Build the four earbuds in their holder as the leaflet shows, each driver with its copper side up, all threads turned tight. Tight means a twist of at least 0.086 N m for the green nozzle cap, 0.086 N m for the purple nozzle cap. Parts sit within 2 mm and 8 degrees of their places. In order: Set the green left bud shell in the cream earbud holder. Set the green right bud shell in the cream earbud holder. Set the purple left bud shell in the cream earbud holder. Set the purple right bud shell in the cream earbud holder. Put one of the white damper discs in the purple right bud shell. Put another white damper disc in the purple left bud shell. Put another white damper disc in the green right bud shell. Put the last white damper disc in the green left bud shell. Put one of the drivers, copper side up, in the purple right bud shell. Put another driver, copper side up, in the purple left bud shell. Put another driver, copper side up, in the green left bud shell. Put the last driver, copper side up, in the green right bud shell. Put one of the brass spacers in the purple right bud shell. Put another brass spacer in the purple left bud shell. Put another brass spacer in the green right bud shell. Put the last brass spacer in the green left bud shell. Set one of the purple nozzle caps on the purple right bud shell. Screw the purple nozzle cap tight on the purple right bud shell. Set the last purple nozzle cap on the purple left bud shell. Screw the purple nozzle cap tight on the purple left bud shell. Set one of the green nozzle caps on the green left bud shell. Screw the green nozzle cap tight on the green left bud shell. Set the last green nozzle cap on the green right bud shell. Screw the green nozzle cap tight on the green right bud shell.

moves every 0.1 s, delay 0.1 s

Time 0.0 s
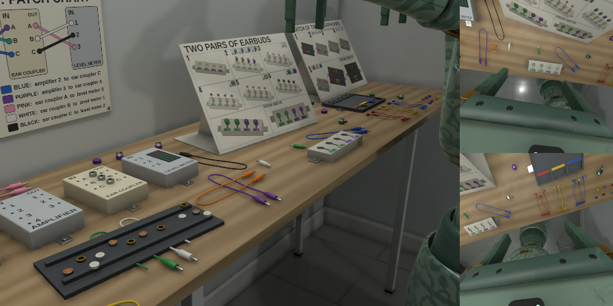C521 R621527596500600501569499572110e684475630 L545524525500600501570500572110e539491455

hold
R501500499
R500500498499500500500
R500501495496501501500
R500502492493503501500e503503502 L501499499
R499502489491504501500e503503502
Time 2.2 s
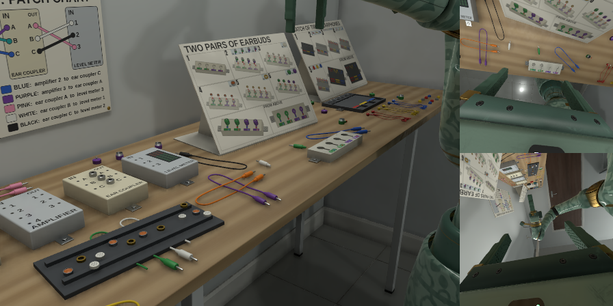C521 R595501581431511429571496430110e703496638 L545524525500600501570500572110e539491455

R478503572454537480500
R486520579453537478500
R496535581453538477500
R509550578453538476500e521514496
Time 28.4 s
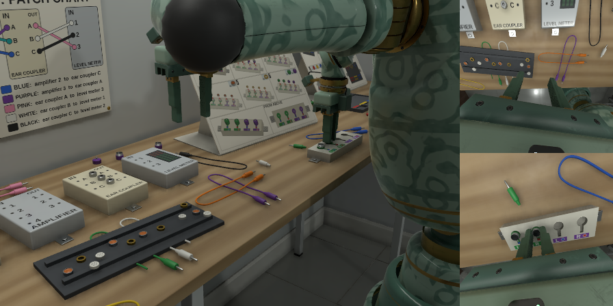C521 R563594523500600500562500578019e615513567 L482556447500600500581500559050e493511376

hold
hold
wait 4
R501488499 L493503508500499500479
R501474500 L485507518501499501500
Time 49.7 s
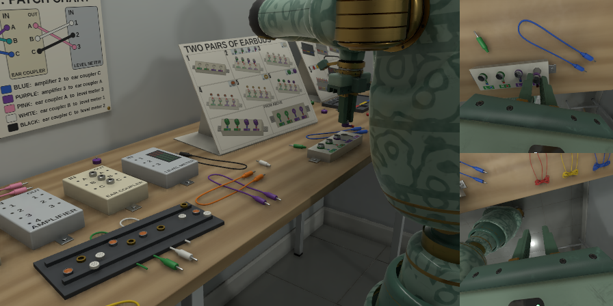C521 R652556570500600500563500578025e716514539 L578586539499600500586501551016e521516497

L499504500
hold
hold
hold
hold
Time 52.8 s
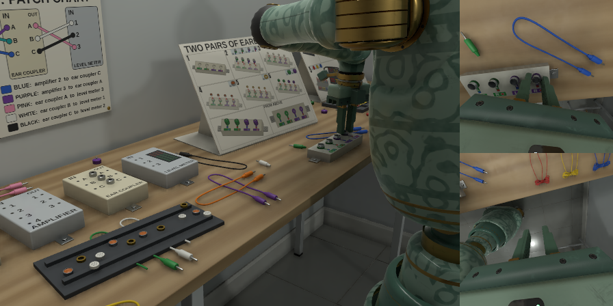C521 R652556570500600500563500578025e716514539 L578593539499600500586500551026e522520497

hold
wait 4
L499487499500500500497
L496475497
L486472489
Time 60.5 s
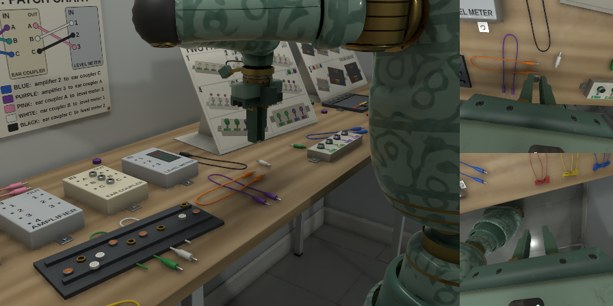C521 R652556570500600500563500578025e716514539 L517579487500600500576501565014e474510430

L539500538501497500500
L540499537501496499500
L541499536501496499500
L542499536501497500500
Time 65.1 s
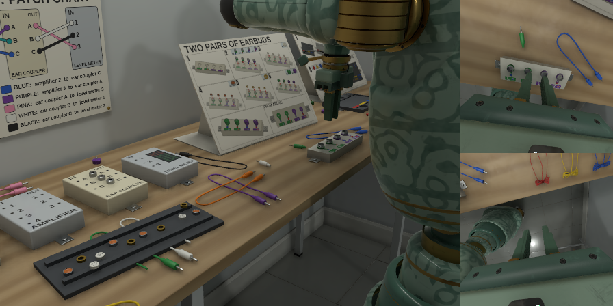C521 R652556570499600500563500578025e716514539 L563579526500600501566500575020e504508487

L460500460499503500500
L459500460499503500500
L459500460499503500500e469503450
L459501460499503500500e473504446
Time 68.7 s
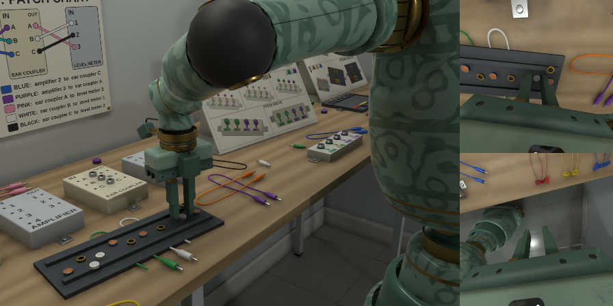C521 R652556570500600500563500578025e716514539 L478597431500600500581500559020e500513368

L501501500
hold
L500500500500500500497
L500499499500500500496
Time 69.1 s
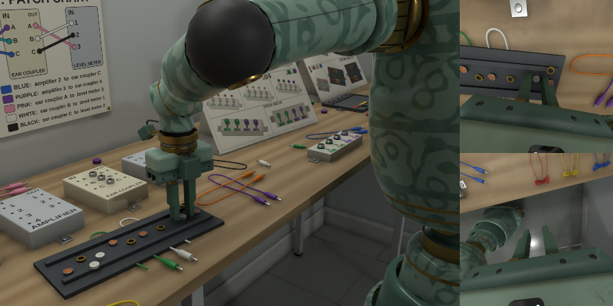C521 R652556570500600500563500578025e716514539 L478597431500600500581500558017e500513368

hold
L500500500
L500500500500500500497
hold
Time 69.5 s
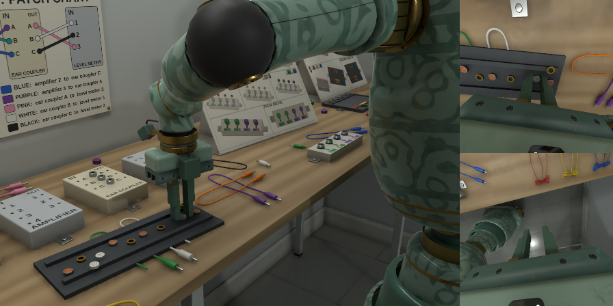C521 R652556570500600500563500578025e716514539 L478597431500600500581500558013e500513368

L500500500500500500497
hold
hold
L500499500500500500496
L500499500500500500509
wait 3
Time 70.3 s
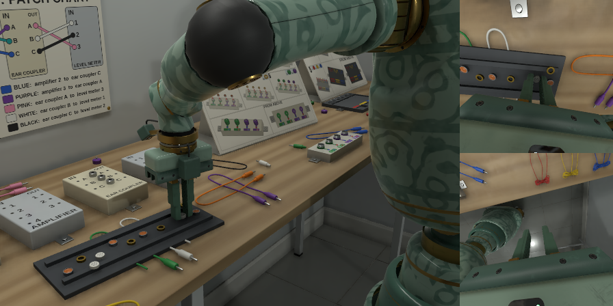C521 R652556570500600500563500578025e716514539 L478597431500600500581500559014e499513368

hold
L501500500500500500510
hold
hold
L500499499
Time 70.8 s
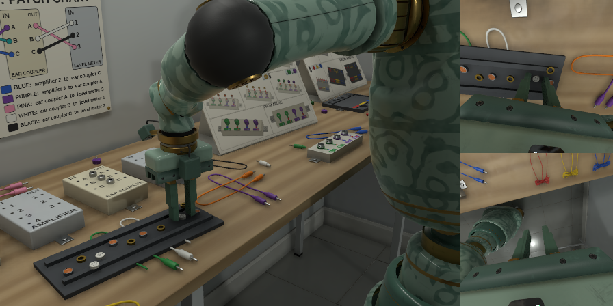C521 R652556570500600500563500578025e716514539 L478597431500600500581500558024e499513368

hold
hold
hold
L500500500500500500497
hold
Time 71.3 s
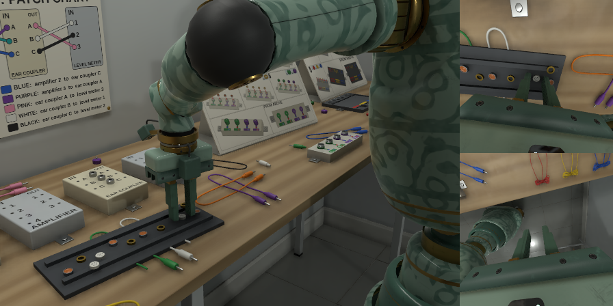C521 R652556570500600500563500578025e716514539 L478597431500600500581500559021e500513368

L500500500500500500497
hold
hold
L500499500500500500497
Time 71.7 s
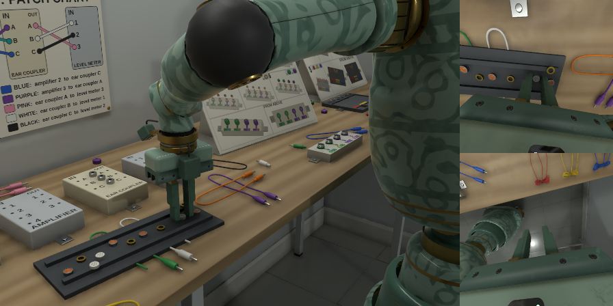C521 R652556570500600500563500578025e716514539 L478597431500600500581500559018e500513368

hold
L501500500500500500497
hold
L500501499
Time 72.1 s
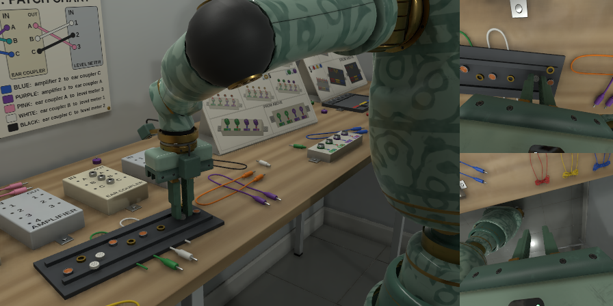C521 R652556570500600500563500578025e716514539 L478597431500600500581500558012e500513368

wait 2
L500500499500500500506
L500499499
L500496499
L500494500
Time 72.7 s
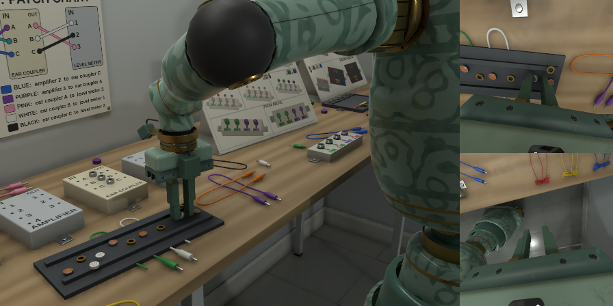C521 R652556570500600500563500578025e716514539 L478597431500600500581500559018e500513368

L500495500
hold
hold
hold
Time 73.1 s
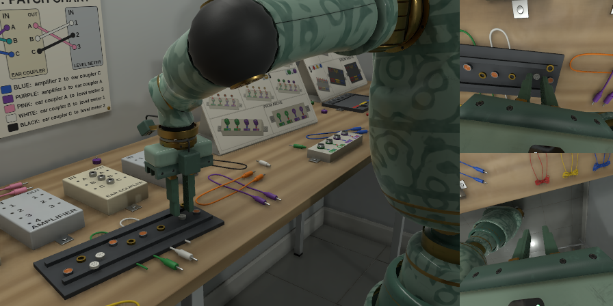C521 R652556570500600500563500578025e716514539 L478595431500600500581500558018e500513368

L500497500500514500503e502503497
L500494500500526500500
L500495500500519500500
L501498500500507500500
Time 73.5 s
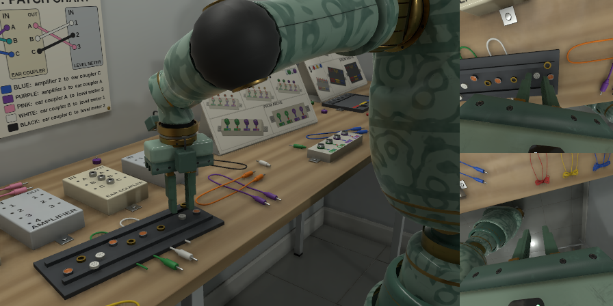C521 R652556570499600500563500578025e716514539 L478593431500600500592500538021e501514367

hold
hold
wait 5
L500505500500500500497
L499510500500500500496
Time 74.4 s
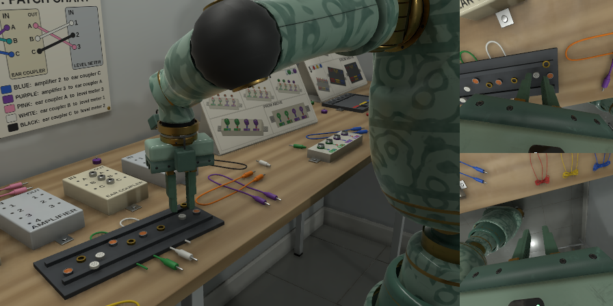C521 R652556570500600500563500578025e716514539 L478593431500600500593500536021e501514367

L499509500
L500506500
L500503500
hold
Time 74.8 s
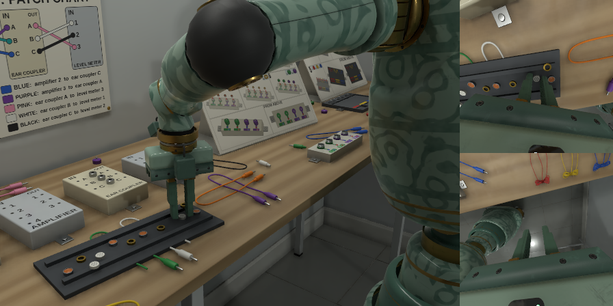C521 R652556570500600500563500578025e716514539 L478597431500600500593500536017e500514368

hold
L501500500500500500497
hold
hold
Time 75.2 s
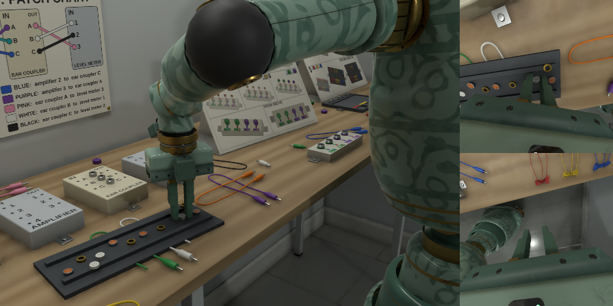C521 R652556570500600500563500578025e716514539 L478597431500600500593500536014e499514368

L500499499500500500497
hold
L500500500500500500496
L500500500500500500509
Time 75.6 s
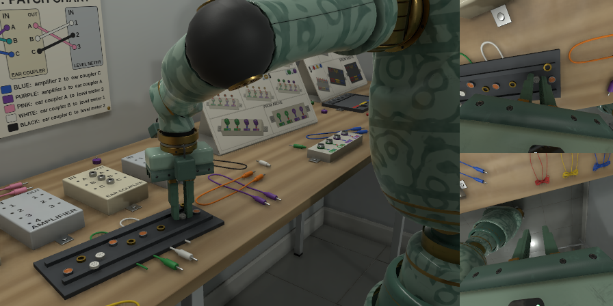C521 R652556570500600500563500578025e716514539 L478597431500600500593500536013e500514368

hold
hold
hold
hold
L500500500500500500510
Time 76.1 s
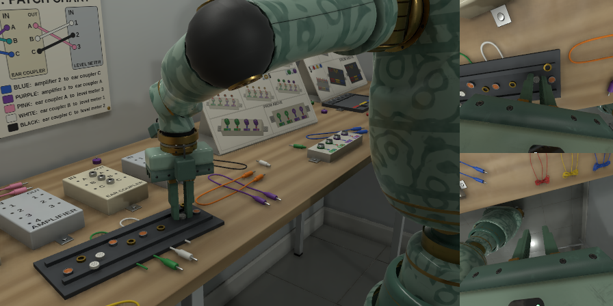C521 R652556570500600500563500578025e716514539 L478597431500600500593500536014e500514368

hold
L500499500
hold
hold
hold
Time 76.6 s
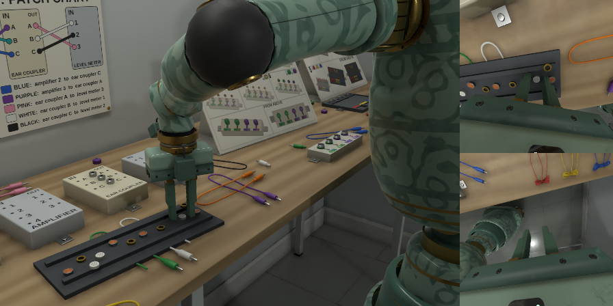C521 R652556570500600500563500578025e716514539 L478597431500600500593500536023e499514368

hold
L500499500501500500497
hold
L500500500500500500497
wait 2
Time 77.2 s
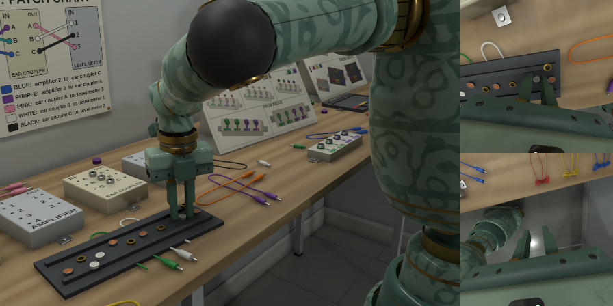C521 R652556570500600500563500578025e716514539 L477597431500600500593500536018e500514368

L501499500500500500497
hold
hold
hold
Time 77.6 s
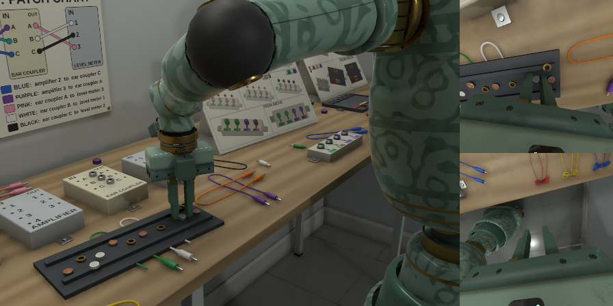C521 R652556570500600500563500578025e716514539 L478597431500600500593500536015e500514368

L500500499500500500497
hold
L500500500
hold
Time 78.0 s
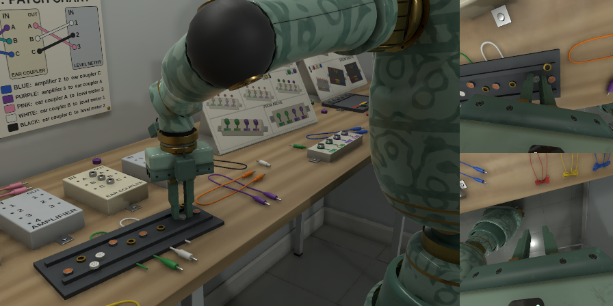C521 R652556570500600500563500578025e716514539 L478597431500600500593500536013e500514368

hold
L500487500
L501473502500499500500e508501493
L507466510500498500500e504501497
L513465520500498500500
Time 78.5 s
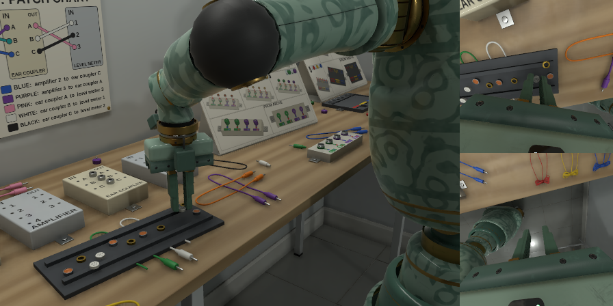C521 R651556570500600500563500578025e716514539 L478591432500600500593500536013e501514367

L522474532500498500500
L528484541500497500500
L531492545500497500500
L532497546500497499500
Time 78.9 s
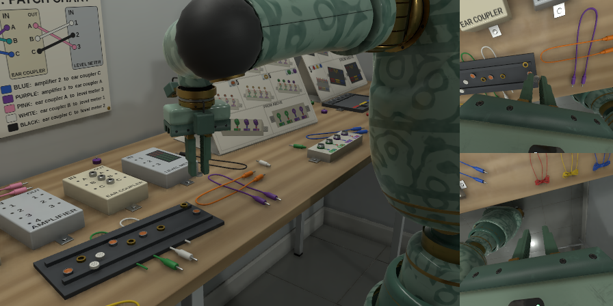C521 R652556570500600500563500578025e716514539 L487580444499600500592500540013e495512373

L533500546500497499500
L534500547500497500500e468497560
L535499546501497500500e474495564
L535499545501497500500
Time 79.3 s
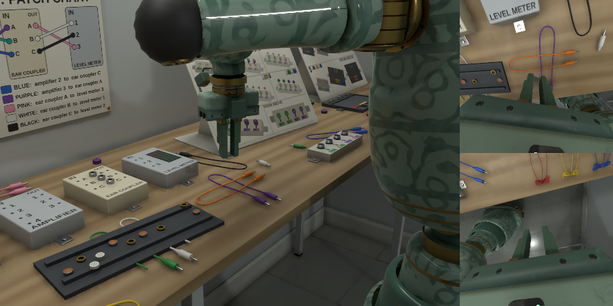C521 R651556570500600500563500578025e716514539 L501580464500600499590501544013e480511396

L536500544
L537500543501498499500
L538499542501497499500
L538499541501497500500
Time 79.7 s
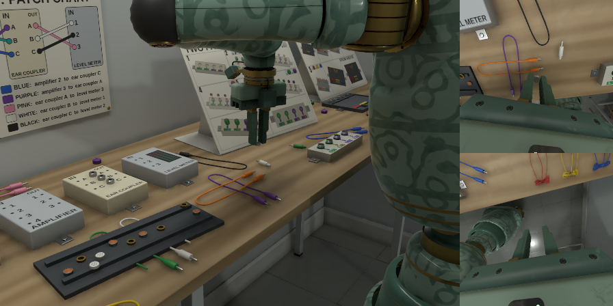C521 R651556570500600500563500578025e716514539 L517579483500600500588500547013e474509427

L539499541501497500500
L541500540501497500500
L542500539501497500500
L542499538501497499500
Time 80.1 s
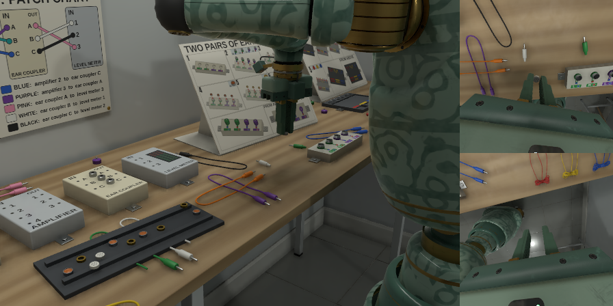C521 R652556570500600500563500578025e716514539 L534579500499600499586501551013e480508456

L542499537501497499500
L543500537501497500500
L543501537501497500500
L542504536501497499500
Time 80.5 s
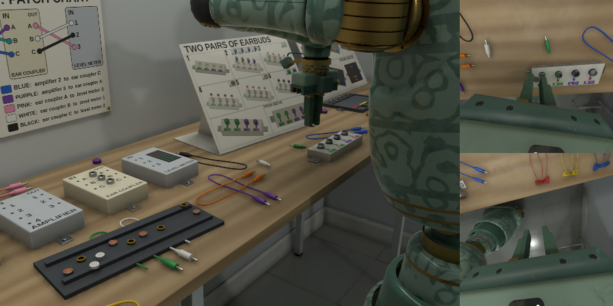C521 R651556570500600500563500578025e716514539 L553580516499600499583501555013e494507478

L536510531
L529516525501498500500
L517520515
L507520507e508519504
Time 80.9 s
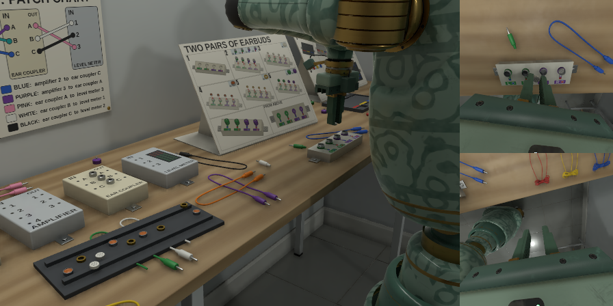C521 R652556570500600500563500578025e716514539 L569584529500600499581501558013e510510492

L501513502
L500505500
hold
hold
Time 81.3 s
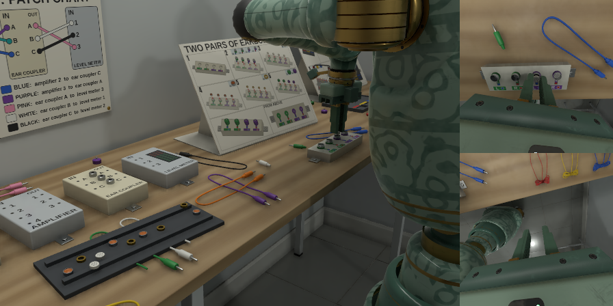C521 R652556570500600500563500578025e716514539 L571590531500600500581500559013e513516493

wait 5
L500500500
L500501500
L500504499
L500505499
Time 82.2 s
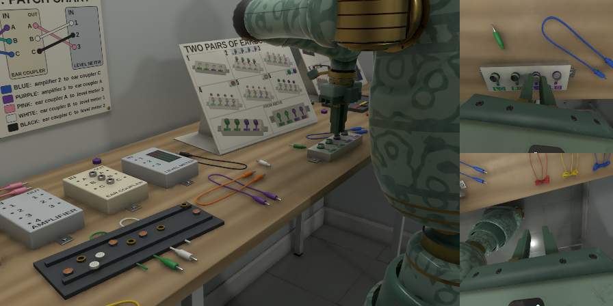C521 R652556570500600500563500578025e716514539 L571590531500600500581500559013e513516493

hold
hold
hold
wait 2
L500500500500500500503
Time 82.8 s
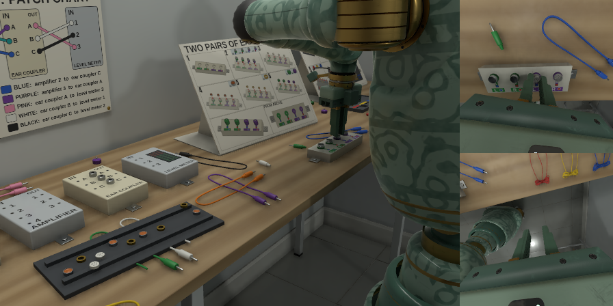C521 R652556570500600500563500578025e716514539 L571591531500600500581500559013e513517493

hold
L500500499500500500503
hold
hold
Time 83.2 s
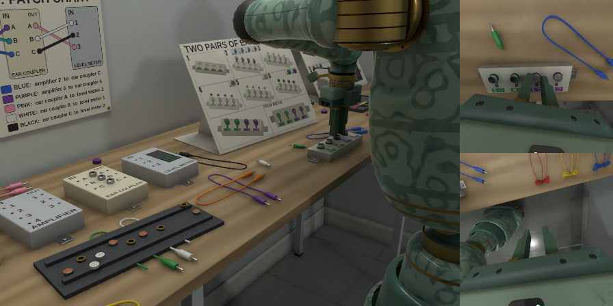C521 R652556570500600500563500578025e716514539 L571591531500600500581500559019e513517493

L500499500
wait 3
L499488499500500500503
L496476496500499500500
L485474487500498500500
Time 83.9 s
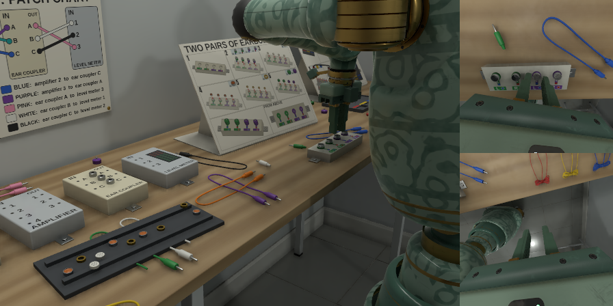C521 R652556570500600500563500578025e716514539 L571588531500600500581500559022e512515493

L474478478500497500500
L465485470500497500500
L461492466500496500500
L460497465499496500500e463497461
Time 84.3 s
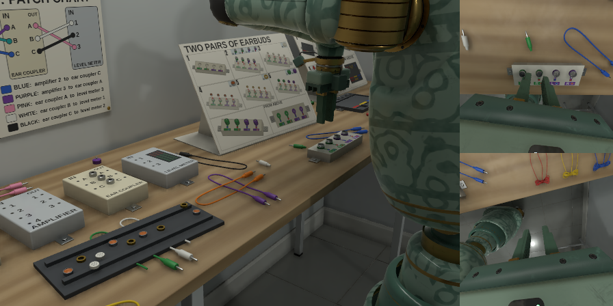C521 R652556570499600500563500578025e716514539 L558580520500600501578500562022e501507485

L459499464499496500500e465501457
L459500464499496500500
L459501463499496500500
L460500462499497500500
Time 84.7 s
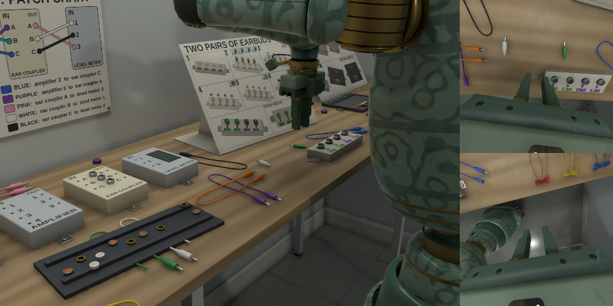C521 R652556570499600500563500578025e716514539 L540579506501600501574499567022e485506466

L462500461499497501500
L463501460499496501500
L463501460499496500500
L463500459499496500500
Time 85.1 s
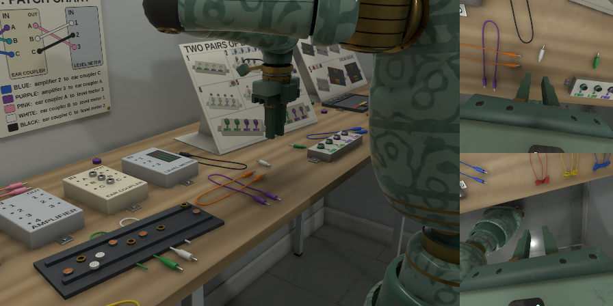C521 R652556570499600500563500578025e716514539 L524579489500600501571499571022e476506441

L463500459499496501500
L464500458499497501500
L465500458499497500500
L465501457499496500500
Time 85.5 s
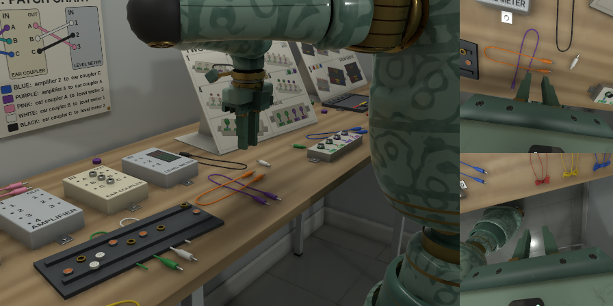C521 R652556570499600500563500578025e716514539 L508579472500600501567499574022e476508411

L465501457499496500500
L466500457499497501500
L466500457499496501500
L466501456499496500500
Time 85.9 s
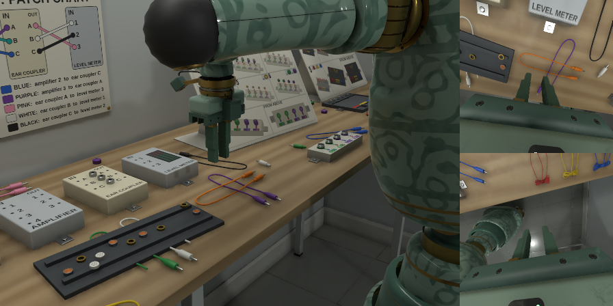C521 R652556570499600500563500578025e716514539 L492579454500600501563499578022e486511385

L466501456499496500500
L467500456499496500500e529507469
L466500456499497501500e527508475
L466501456499497501500e524506480
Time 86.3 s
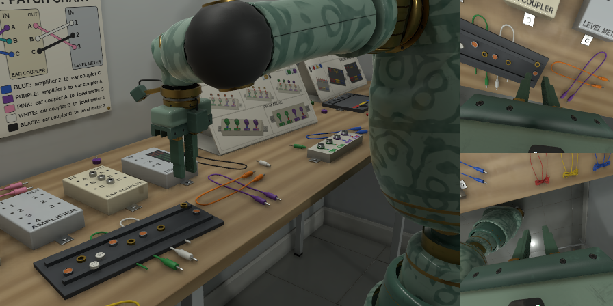C521 R652556570499600500563500578025e716514539 L477579436501600501558499581022e499514369

L467501455499496500500e519505486
L467500456499496500500e515506490
L467501456499496501500e511504493
L467506457499496501500e506504496
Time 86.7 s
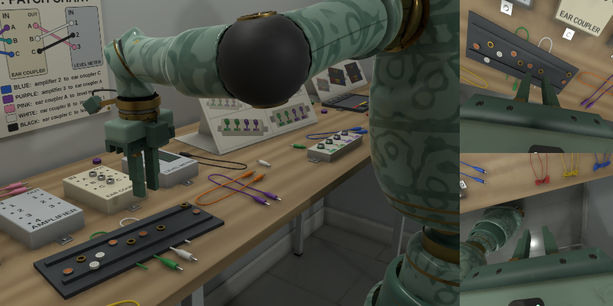C521 R652556570500600500563500578025e716514539 L463579417501600500554499584022e508517362

L468511459500496501500e502505498
L474518466500497500500e500505500
Re499502500 L483524475499498500500e497506503
L491525487e497505503
